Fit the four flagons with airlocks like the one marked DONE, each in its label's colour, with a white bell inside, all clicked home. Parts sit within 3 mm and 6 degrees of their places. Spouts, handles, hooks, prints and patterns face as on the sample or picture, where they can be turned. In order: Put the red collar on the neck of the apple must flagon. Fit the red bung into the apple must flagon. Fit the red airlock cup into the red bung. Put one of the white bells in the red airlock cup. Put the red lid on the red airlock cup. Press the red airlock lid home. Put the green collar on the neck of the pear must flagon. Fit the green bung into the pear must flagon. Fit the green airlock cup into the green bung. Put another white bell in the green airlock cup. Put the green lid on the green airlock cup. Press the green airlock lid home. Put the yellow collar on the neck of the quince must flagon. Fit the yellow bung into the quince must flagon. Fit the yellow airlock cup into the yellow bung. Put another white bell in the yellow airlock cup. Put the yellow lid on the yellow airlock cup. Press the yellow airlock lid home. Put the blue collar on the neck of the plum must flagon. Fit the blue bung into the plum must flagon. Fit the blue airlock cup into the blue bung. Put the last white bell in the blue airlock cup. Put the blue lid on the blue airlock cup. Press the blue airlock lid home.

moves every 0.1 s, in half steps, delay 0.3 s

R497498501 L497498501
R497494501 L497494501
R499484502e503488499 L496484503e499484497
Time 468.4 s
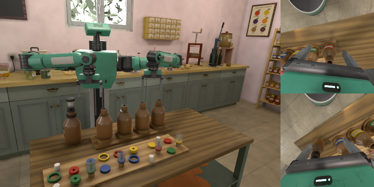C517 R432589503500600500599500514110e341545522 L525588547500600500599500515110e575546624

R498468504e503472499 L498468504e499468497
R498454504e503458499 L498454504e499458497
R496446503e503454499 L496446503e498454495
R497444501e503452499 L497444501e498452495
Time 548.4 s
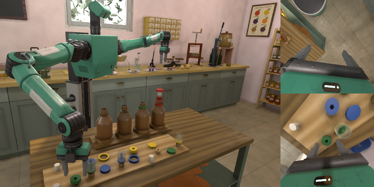C517 R443636396499600500600501502061e376538445 L553555646500600500542500591110e517515730

R498510504
hold
hold
R500498500500500500460
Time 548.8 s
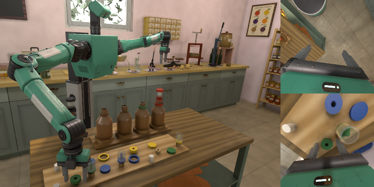C517 R443641396499600500600501502061e378540445 L553555646500600500542500591110e517515730

R500498500500500500460
R499498502500500500460
R499496502498500499461
hold
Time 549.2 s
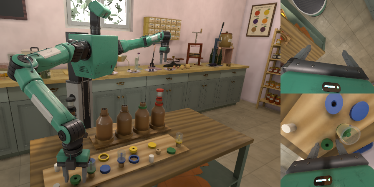C517 R443641396499600500600501502039e378540445 L553555646500600500542500591110e517515730

R497496501
R499492502
R499480502
R501464503
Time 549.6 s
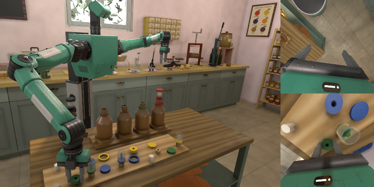C517 R443641396500600499600500502038e378540445 L553555646500600500542500591110e517515730

R501438507500498500500
R505414513500496500500
R513402528500494500500
R524402543500492500500
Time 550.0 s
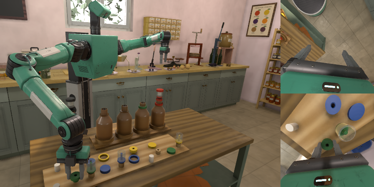C517 R443634397500600499600500503038e375537446 L553555646500600500542500591110e517515730

R534412559502490501500
R540422570502488501500
R544434579500488500500
R546442584500488500500
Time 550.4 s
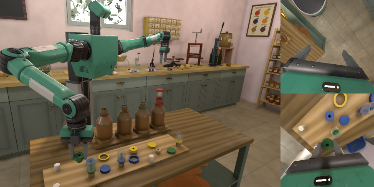C517 R448614405500600499600500508038e369532447 L553555646500600500542500591110e517515730

R549450588500486500500
R551454589502486501500
R551460591502486501500
R553462592500486500500e539498488
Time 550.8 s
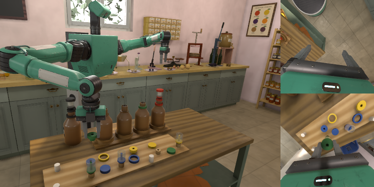C517 R458601422500600499598500518038e369532447 L553555646500600500542500591110e517515730

R553466592500486500500
R553468592501486498500
R552472594502484501500
R552474594502484501500
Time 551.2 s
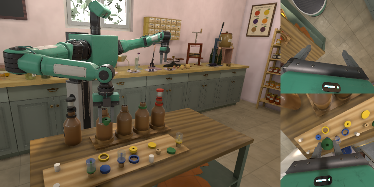C517 R470594441500600499596501528038e377532445 L553555646500600500542500591110e517515730

R554476595500486500500
R552478594501488498500e578502495
R554480595501488498500e583502498
R554482595500488500500e590502501
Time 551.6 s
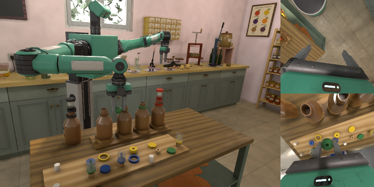C517 R482588461499600499592501538038e391533443 L553555646500600500542500591110e517515730

R554486595500488500500e597504507
R554488595500488500500e597504511
R554490595501490498500e598508518
R552494594501492498500e600504524 Le504500495
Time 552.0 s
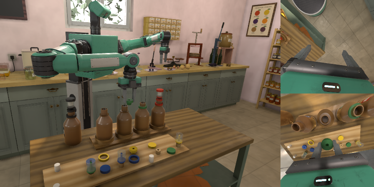C517 R494585481500600499589501546038e409534443 L553555646500600500542500591110e517515730

R548502585502494501500
R542508574
R530514552501498498500
R516522532
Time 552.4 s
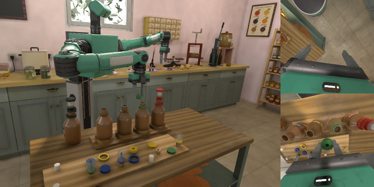C517 R505584500499600499586501551038e429535448 L553555647500600500542500591110e517515730

R505518513
R499512502
hold
hold
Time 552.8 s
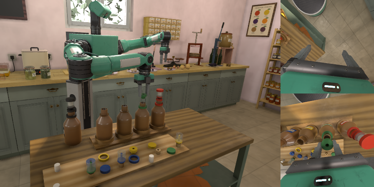C517 R510588508500600499585500552038e437537451 L553555647500600500542500591110e517515730

hold
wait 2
R495498497
hold
hold
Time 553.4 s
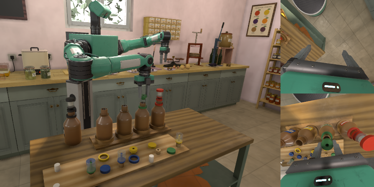C517 R510589508500600500585500552038e437537451 L553555647500600500542500591110e517515730

hold
R498510499
R498522499
R496524498
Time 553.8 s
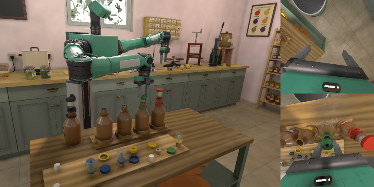C517 R510589508500600500585500552038e437537451 L553555647500600500542500591110e517515730

R498520499
R498516499
R497514501
R497514501
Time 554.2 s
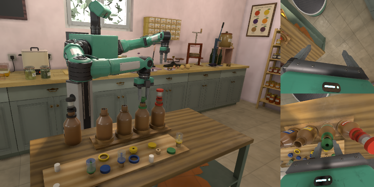C517 R510594508500600500585500552038e436539451 L553555647500600500542500591110e517515730

R497514501
R498512499
R498508499
R498504499
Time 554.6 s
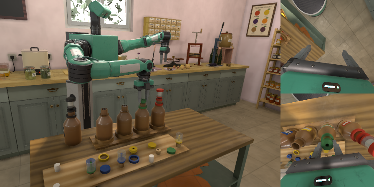C517 R510597508500600499585500552038e436541451 L553555647500600500542500591110e517515730

R498504499500500500500
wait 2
R498510499
R498516499
R496522498
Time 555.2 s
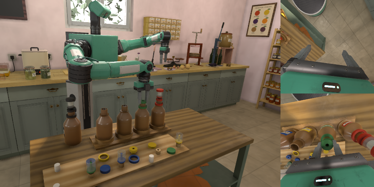C517 R510598508500600500585500552038e436541451 L553555647500600500542500591110e517515730

R496528498
hold
R499528497
hold
hold
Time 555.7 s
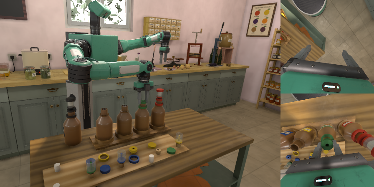C517 R510598508500600500585500552038e437542451 L553555647500600500542500591110e517515730

R498520499
R496512498
R496506498
R498502499500500500520
R497500501
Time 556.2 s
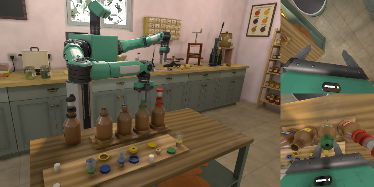C517 R510598508500600500585500552038e437542451 L553555647500600500542500591110e517515730

hold
hold
R496494498
R496478498
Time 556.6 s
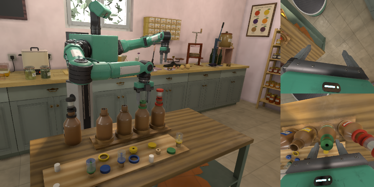C517 R510598508499600500585501552058e437542451 L553555646500600500542500591110e517515730

R495460496
R485452475
R471454449
R456472421
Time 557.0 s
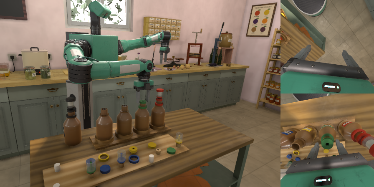C517 R510594508500600500585500552058e436540451 L553555647500600500542500591110e517515730

R446492405e409482472
R443508397
R445512398
R445518398
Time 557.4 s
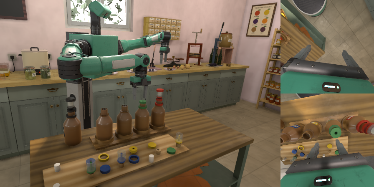C517 R502588493500600500585500552058e422536445 L553555647500600500542500591110e517515730

R446520401
R446524401
R446524401
R446526401
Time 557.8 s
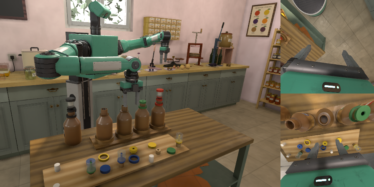C517 R490592471500600500585500552058e402535443 L553555646500600500542500591110e517515730

R446526401
R448528402
R447530403
R447532403
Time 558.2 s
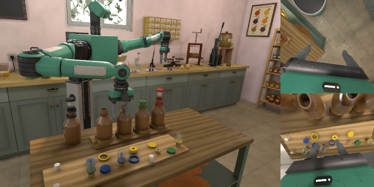C517 R479597450500600500585500552058e386535443 L553555646500600500542500591110e517515730

R448534404
R448538404e480496504
R451540408e486492502
R454540416e495500502
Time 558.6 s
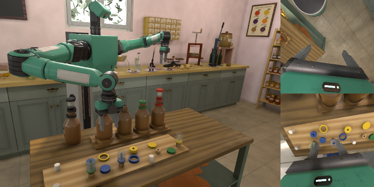C517 R468605429499600500585500552058e377534445 L553555646500600500542500591110e517515730

R461542428
R471540450
R483534472
R493522488
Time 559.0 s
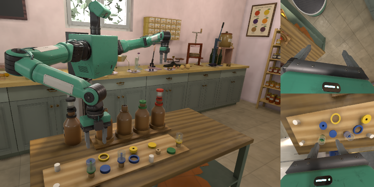C517 R458614411499600500585500552058e375534445 L553555646500600500542500591110e517515730

R496512498
R499504502
hold
hold
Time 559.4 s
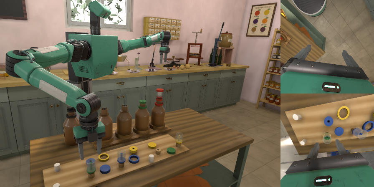C517 R455619407499600500585501552058e376535445 L553555646500600500542500591110e517515730

hold
hold
hold
R500498504
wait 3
R499512502
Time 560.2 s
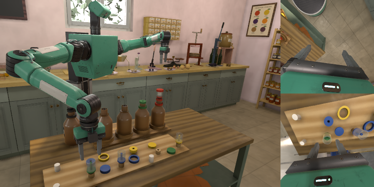C517 R456620407499600500585501552058e376535445 L553555646500600500542500591110e517515730

R498528504
R498536504
R497534501
R497534501
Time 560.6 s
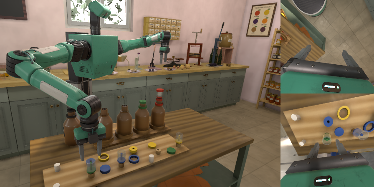C517 R456623407499600500585501552058e377536445 L553555646500600500542500591110e517515730

R499532502
R499522502
R499510502
R499502502
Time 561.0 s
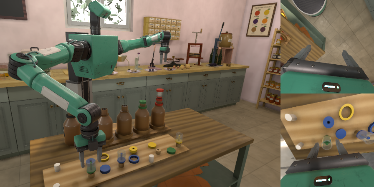C517 R456630407499600500585501552058e379538445 L553555646500600500542500591110e517515730

hold
R497498501500502500460
R497498501500502500460
R499498502500500500460
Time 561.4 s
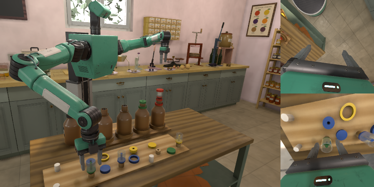C517 R456632407499600500585501552058e379539445 L553555646500600500542500591110e517515730

R499498502498500499464
hold
R499496502500500500500
R499492502
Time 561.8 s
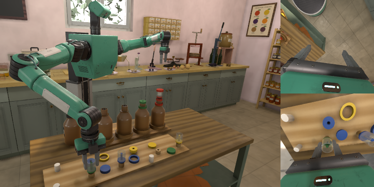C517 R456632407499600499585501552036e379539445 L553555646500600500542500591110e517515730

R499480502
R499466502
R504448511
R510434525
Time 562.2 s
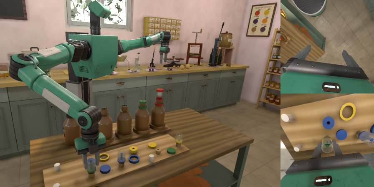C517 R456631407499600499585501552036e379538445 L553555646500600500542500591110e517515730

R525432550
R536434573
R542440587
R546444589
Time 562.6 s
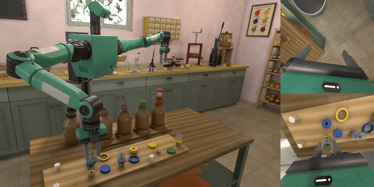C517 R458619412500600499586501552036e376535445 L553555646500600500542500591110e517515730

R547448591e528494493
R547450591
R546450593
R546452593
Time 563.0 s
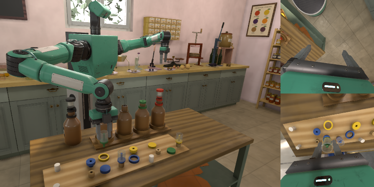C517 R468607431499600499586501552036e378534445 L553555646500600500542500591110e517515730

R546454593
R547454591
R546456593
R548456594e569492495
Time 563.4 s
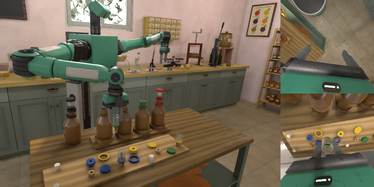C517 R479597450500600499586501552036e386534443 L553555646500600500542500591110e517515730

R548456594e576494499
R546458593e585494503
R548462594
R548460594
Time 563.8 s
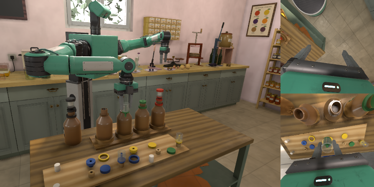C517 R490588470500600499586501552036e401533443 L553555646500600500542500591110e517515730

R550462595
R548468594
R544474588
R540482579
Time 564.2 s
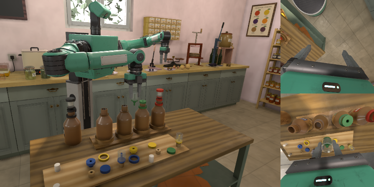C517 R500580490500600499586501552036e420532445 L553555646500600500542500591110e517516730

R528498558
R517512535
R506516516
R498510504
